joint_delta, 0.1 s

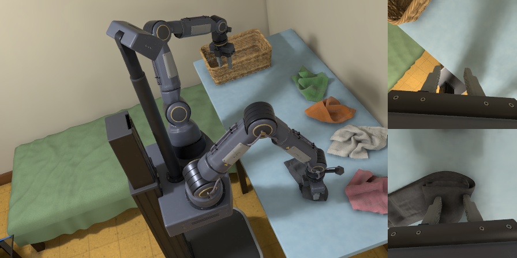R joints -5 42 -24 103 7 33 -4, 464 -257 825, 3 13 -99, -24 -96 -13, 40. L joints 3 5 -25 99 -17 68 17, 355 429 1039, 0 -1 -100, 65 -76 0, 44. Torso joints 515. Base. Camera 40 -1160 2201, 4 73 -68, 94 -25 -22

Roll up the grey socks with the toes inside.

R499504500500500496501500 B500500500
